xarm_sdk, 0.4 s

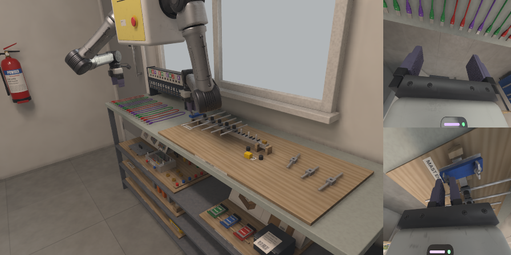R 207 9 906, 1 0 -100, 97 -22 1, 14. L 39 569 991, 0 0 -100, 0 -100 0, 94. Base. Camera -567 -1048 1337, 54 75 -38, 79 -61 -6
right.set_servo_cartesian([207.2, 8.9, 905.7, 179.6, 0.0, 77.1])
right.set_gripper_position(127)
left.set_servo_cartesian([39.2, 569.1, 990.9, -180.0, 0.0, 0.0])
left.set_gripper_position(850)
base.move(0.0, 0.0, 0.0)

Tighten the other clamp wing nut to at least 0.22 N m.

right.set_servo_cartesian([207.3, 8.6, 893.4, 180.0, 0.1, 85.1])
left.set_servo_cartesian([39.1, 569.3, 991.0, -180.0, 0.0, 0.0])
base.move(0.0, 0.1, 0.0)
